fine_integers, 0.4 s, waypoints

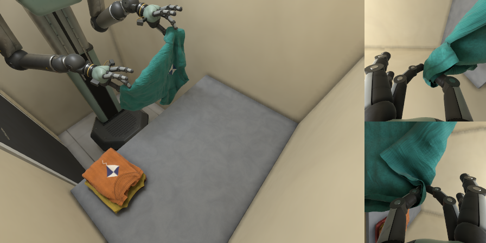R 546 -38 261, 87 38 -31, 28 13 95, 0, tips 0 -10 146, 23 78 145, 0 7 148, -23 77 145. L 551 258 394, 96 17 -24, -24 -4 -97, 0, tips 0 8 146, 23 -78 145, 0 -9 149, -23 -78 145. Base. Camera 1096 -284 785, -39 42 -82, 75 67 -2
54643,-3751,26055,11555,17796,12914,0,0,-961,14626,2303,7794,14494,0,689,14847,-2303,7721,14469,55139,25838,39419,-14725,12414,-9709,0,0,831,14613,2303,-7796,14515,0,-871,14869,-2303,-7770,14493,0,0,0

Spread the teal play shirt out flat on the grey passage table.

55228,-4324,26653,11557,17799,12910,0,0,901,13658,2303,7826,14482,0,-2131,13274,-2303,7779,14483,55740,25940,38252,-14968,12434,-9610,0,0,-992,13673,2303,-7787,14522,0,2022,13296,-2303,-7778,14486,2,0,0
